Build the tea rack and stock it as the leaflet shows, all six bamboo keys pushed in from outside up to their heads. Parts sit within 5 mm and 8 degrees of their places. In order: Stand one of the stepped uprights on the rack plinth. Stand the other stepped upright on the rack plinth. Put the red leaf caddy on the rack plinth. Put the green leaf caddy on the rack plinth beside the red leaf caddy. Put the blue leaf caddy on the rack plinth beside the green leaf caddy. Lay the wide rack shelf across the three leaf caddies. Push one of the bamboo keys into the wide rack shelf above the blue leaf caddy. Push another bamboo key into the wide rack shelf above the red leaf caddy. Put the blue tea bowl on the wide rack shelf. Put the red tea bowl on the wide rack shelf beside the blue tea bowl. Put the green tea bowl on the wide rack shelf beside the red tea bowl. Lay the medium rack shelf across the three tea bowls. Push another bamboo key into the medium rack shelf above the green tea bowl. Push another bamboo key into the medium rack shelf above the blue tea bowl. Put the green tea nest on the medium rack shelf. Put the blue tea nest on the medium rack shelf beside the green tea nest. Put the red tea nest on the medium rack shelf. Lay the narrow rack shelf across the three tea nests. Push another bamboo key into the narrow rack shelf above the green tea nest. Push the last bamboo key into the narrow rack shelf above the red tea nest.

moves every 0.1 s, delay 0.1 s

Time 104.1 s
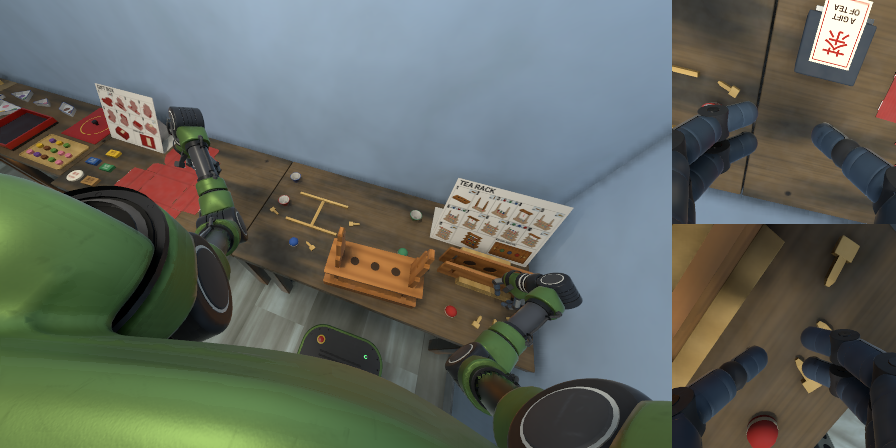C560 R657714296516598487535482408022t500480645i512520647m488519646e581652240 L379658398508600499403508522036t500527645i512474647m488475646e426630320

R552523468507511485500
R545520472506510485500
R537515477505508487500
R522509485503505491500
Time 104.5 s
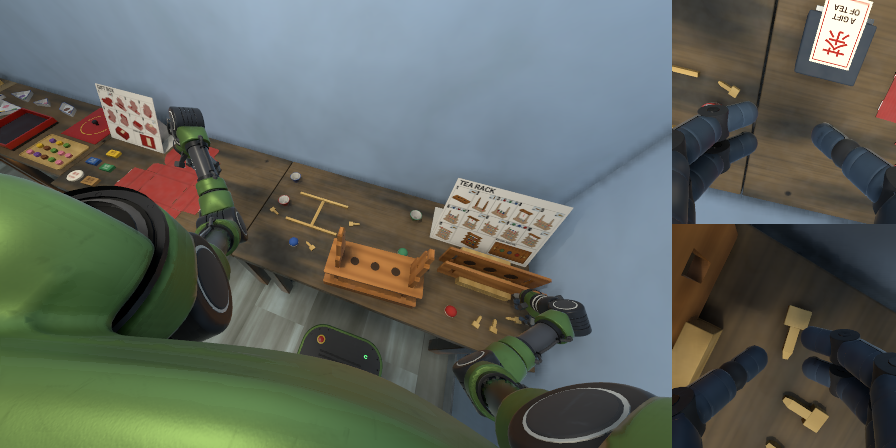C560 R675722285530595492520486403022t500480645i512520647m488519646e585651237 L379658398508600499403508522036t500527645i512474647m488475646e426630320

hold
hold
hold
hold
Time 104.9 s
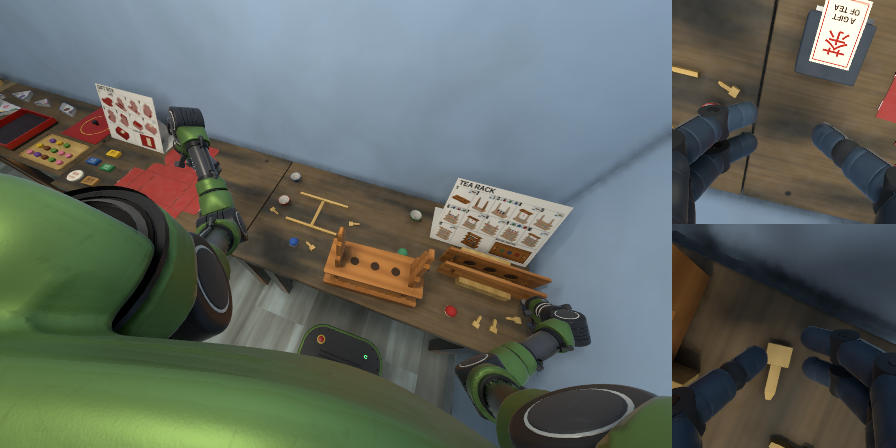C560 R681724281537593493514487402022t500480645i512520647m488519646e585651236 L379658398507600499403508522036t500527645i512474647m488475646e426630320

hold
hold
R500500500
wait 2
R499499500
hold
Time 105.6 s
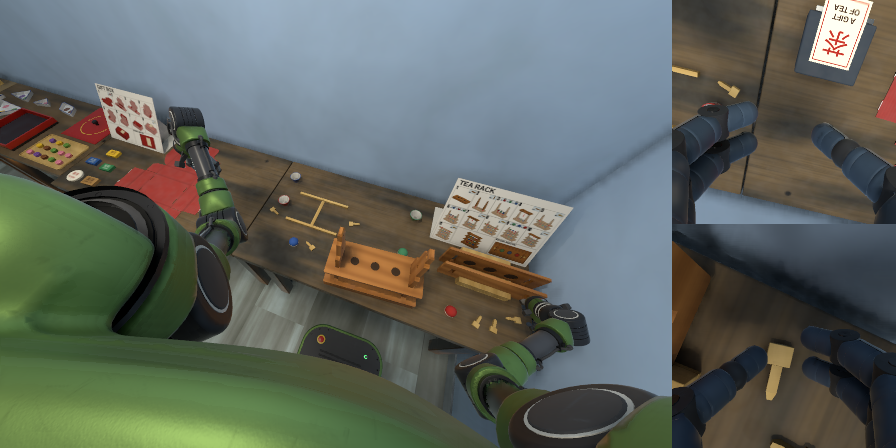C560 R681724282537593493514487402022t500480645i512520647m488519646e585651236 L379658398507600499403508522036t500527645i512474647m488475646e426630320

hold
R499510499501500500500t500495500i500504500m500504500
R499520499t500493500i500506500m500507500
R499524499
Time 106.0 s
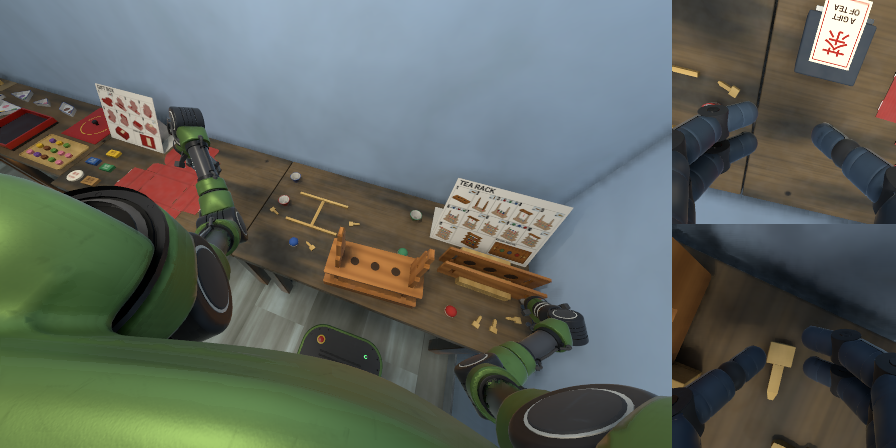C560 R681726282537593493514487402027t500478645i512521647m488521646e585651236 L379658398508600499403508522036t500527645i512474647m488475646e426630320

R500522499
R500518499
R500515499
R500509499
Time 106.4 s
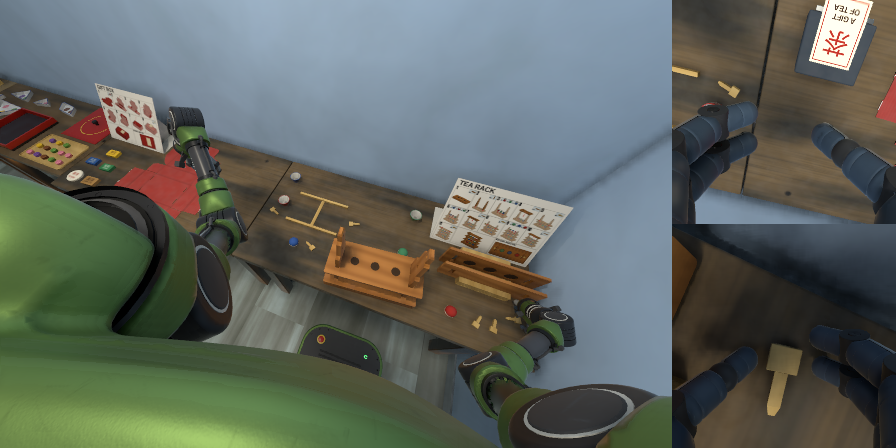C560 R681734282537593494514487402036t500473645i512526647m488526646e587650237 L379658398507600499403508522036t500527645i512474647m488475646e426630320

hold
hold
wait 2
Rt500504500i500495500m500495500 L500499499
hold
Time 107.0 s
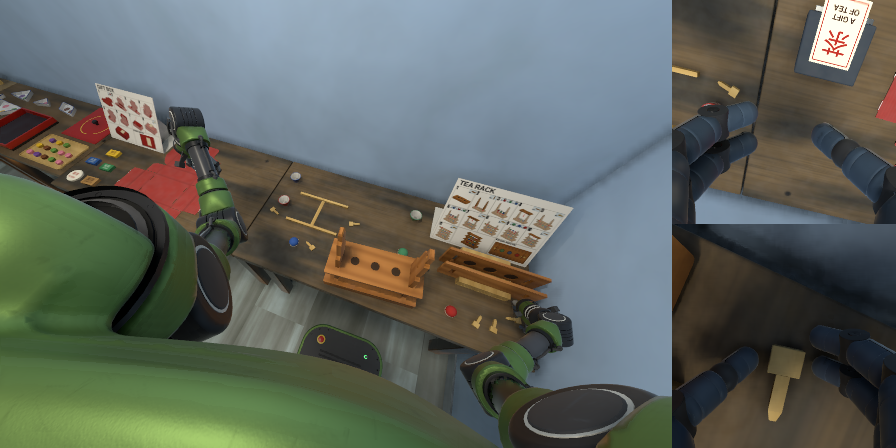C560 R681735282538593494514488402035t500474645i512526647m488526646e588650237 L379658398508600499403508522036t500527645i512474647m488475646e426630320

Ri500495500
Rt500504500i500495500m500496500
Rt500504500i500495500m500496500
Rt500504500i500495500m500496500
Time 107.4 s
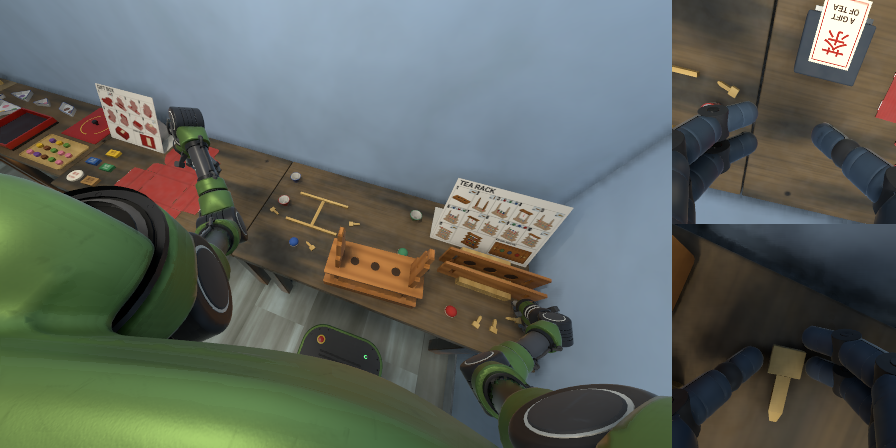C560 R681735282538593494514488402026t500477645i512520647m488521646e588650237 L379658398508600499403508522036t500527645i512474647m488475646e426630320

Rt500504500i500495500m500496500
Rt500504500i500495500m500496500
Rt500499500i500495500m500501500
Ri500495500m500501500
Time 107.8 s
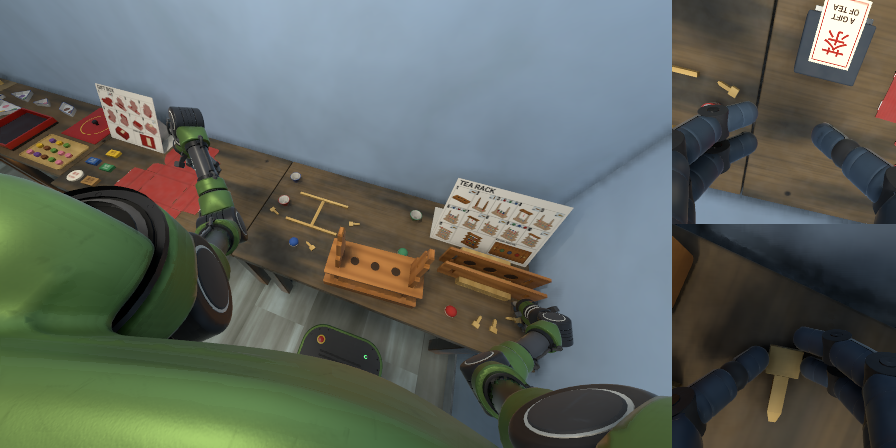C560 R681735282537593494514488402018t500481645i512514647m488518647e588650237 L379658398508600499403508522036t500527645i512474647m488475646e426630320

Rt500498500i500495500
Ri500495500
Ri500495500
Rt500500501i500499499m500498499
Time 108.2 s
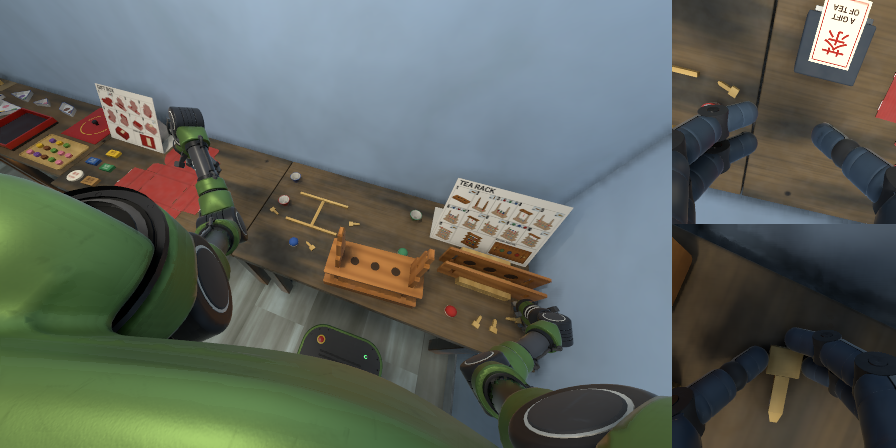C560 R681735282537593494514488402016t500481645i512509647m488519647e588650237 L379658398508600499403508522036t500527645i512474647m488475646e426630320

Rt500504499i500498498m500495498
Rm500495499
R498501499500500502500m500496499
R496501499500500505500i500499500
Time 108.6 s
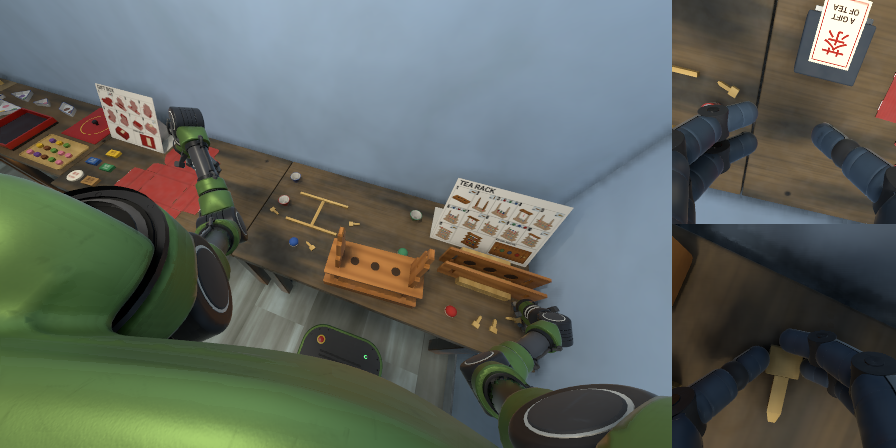C560 R681735282537593494514488402013t500482645i512506645m488518646e588650237 L379658398508600499403508522036t500527645i512474647m488475646e426630320

R495500499501500508500
R494500498501500510500t500502500
R494500498502500511500
R494500498502500511500t500501500
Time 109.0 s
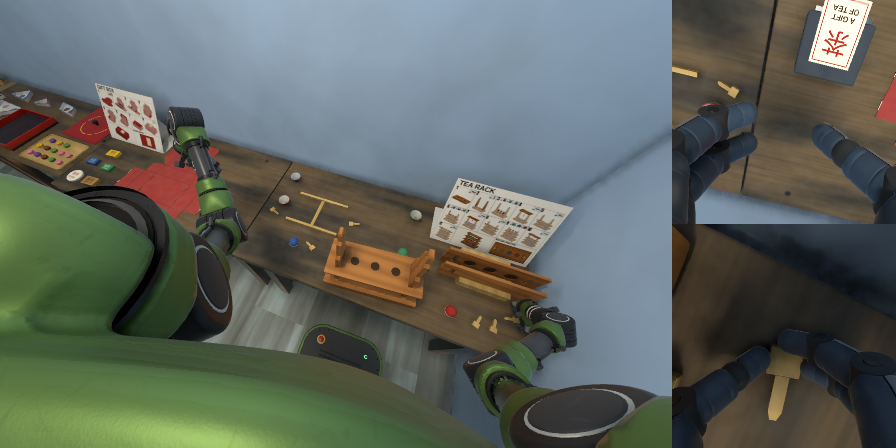C560 R679735282530595494515489402012t500482644i512505645m488518646e590649238 L379658398508600499403508522036t500527645i512474647m488475646e426630320

R493500499502500511500i500501501
R493500499501500510500
R493500499501500510500m500497499
R494500499501500510500
